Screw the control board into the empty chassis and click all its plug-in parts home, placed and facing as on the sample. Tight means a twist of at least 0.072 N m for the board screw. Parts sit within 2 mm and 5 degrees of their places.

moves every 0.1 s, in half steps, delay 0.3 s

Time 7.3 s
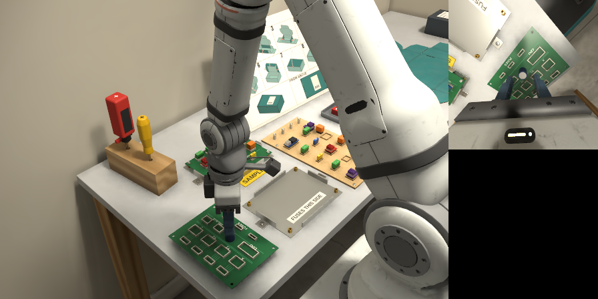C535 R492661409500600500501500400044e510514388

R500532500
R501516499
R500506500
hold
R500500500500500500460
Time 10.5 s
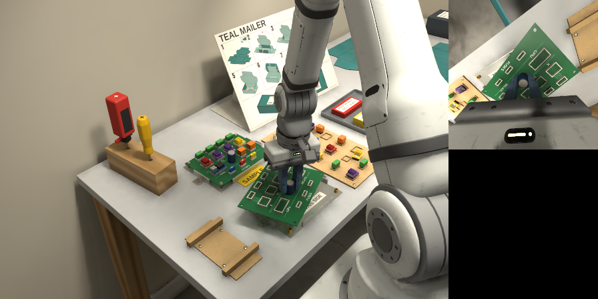C535 R529661438500600500401500483021e537517405

R504530502500506500500
R501522499
hold
R500502500
hold
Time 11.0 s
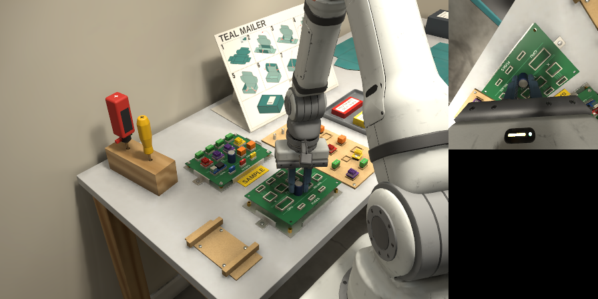C535 R532668440500600499400500499021e538522412

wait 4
R500504503503500500500
R498508504506500500500
R498508504
R500506500
R500504494
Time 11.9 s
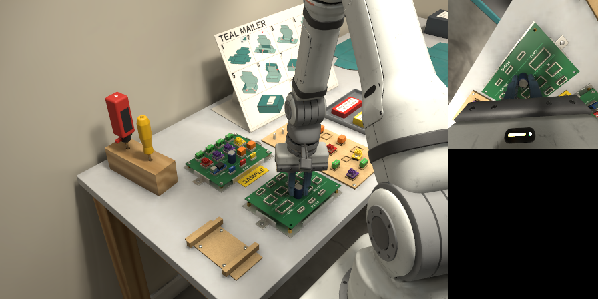C535 R532670441500600502400500499021e537523412

R500502492
R500502494499500499500
R500502497496500498500
R500504500
R500504500
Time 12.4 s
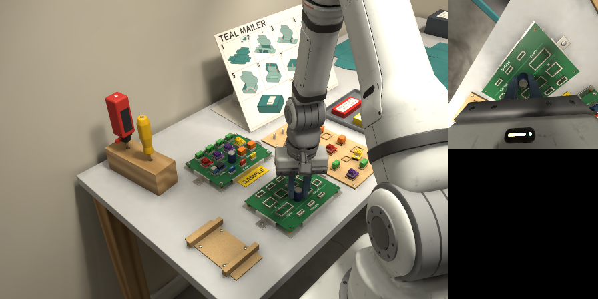C535 R532671440500600502400500499021e537524413

hold
hold
hold
hold
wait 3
R500498500
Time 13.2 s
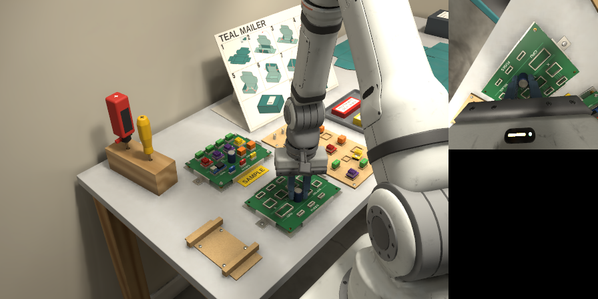C535 R532672440500600500400500499021e537524414

hold
hold
hold
R500500500500500500511
hold
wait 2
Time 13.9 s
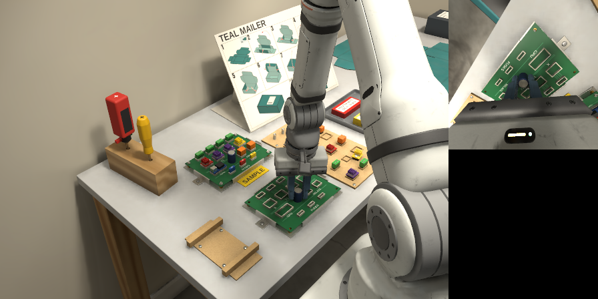C535 R532672440501600500400501499021e537524414

hold
hold
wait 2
R500490500
R500480503
R500466508
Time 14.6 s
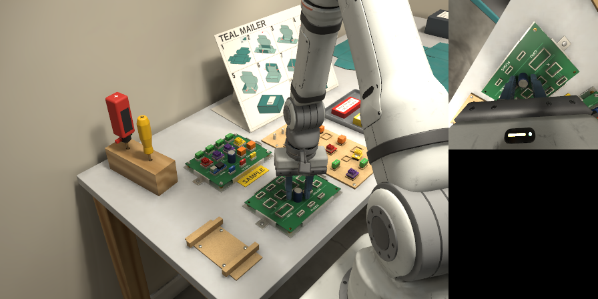C535 R532672440501600500400501499032e537524414

R498458515500500500485
R496464537
R493480561
R491494590
R489498611
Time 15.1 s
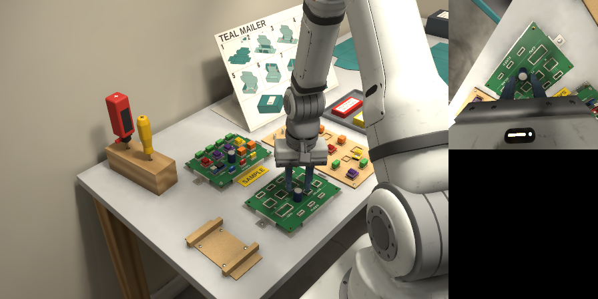C535 R531664442501600500400501499032e538519409

R488500623
R487500627
R487502627500500500500
R487500627
R487500618
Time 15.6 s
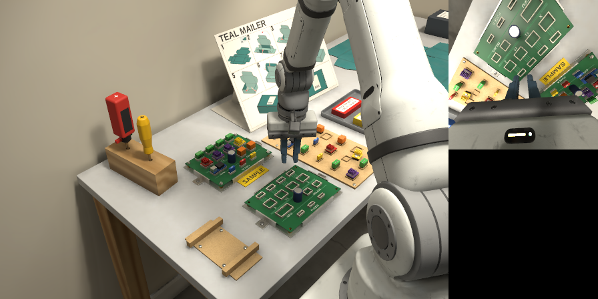C535 R528662473500600499400500499017e538530419

R488504604
R491514579
R495526556
R497528532
R498524513
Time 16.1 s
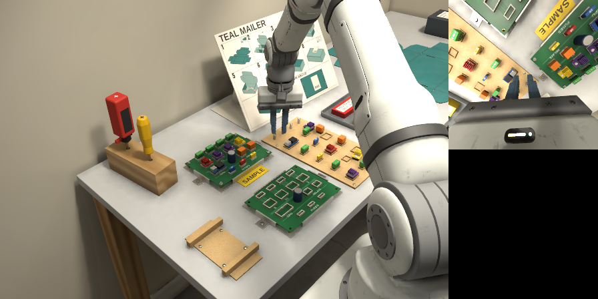C535 R525663501500600499400500499017e537548431

R500512503
hold
hold
hold
hold
